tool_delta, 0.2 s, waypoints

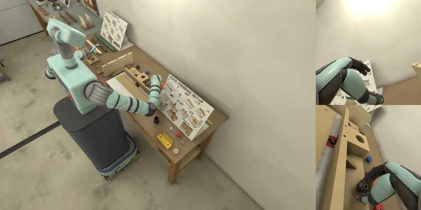R -26 1109 1036, 0 100 0, 0 0 100, 30, tips 13 17 104, 20 59 105, 6 59 105. L -523 1010 1404, 70 61 36, -28 71 -65, 60, tips 12 -3 104, 18 -76 105, 4 -76 105. Base. Camera 1182, 0 80 61, 100 0 0

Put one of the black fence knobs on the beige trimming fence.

R500500503500500500486t501514497i499493498m500494498 L500500500500500500501t500500500i500500500m500499500 B500500500
